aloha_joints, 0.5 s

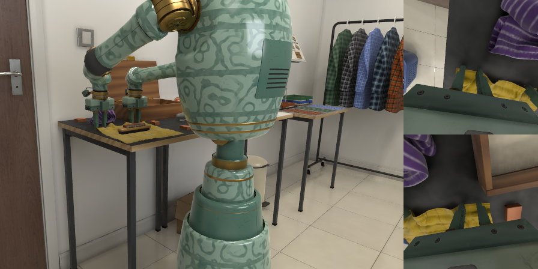R joints 68 -7 -77 35 86 -90 -112, 558 -5 814, 3 1 -100, 2 -100 -1, 26. L joints 64 17 -71 56 86 -93 -116, 574 163 814, 4 0 -100, 0 -100 0, 25. Torso joints 359. Base. Camera -625 868 1094, 64 -73 -22, -75 -67 4
[1.119, 0.300, -1.232, 0.971, 1.510, -1.630, -2.027, 0.23, 1.189, -0.125, -1.342, 0.611, 1.507, -1.566, -1.955, 0.23, 0.359, 0.000, 0.000, 0.000]

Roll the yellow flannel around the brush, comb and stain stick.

[1.116, 0.297, -1.233, 0.965, 1.505, -1.621, -2.033, 0.17, 1.188, -0.134, -1.337, 0.590, 1.507, -1.553, -1.973, 0.18, 0.359, 0.000, 0.000, 0.000]
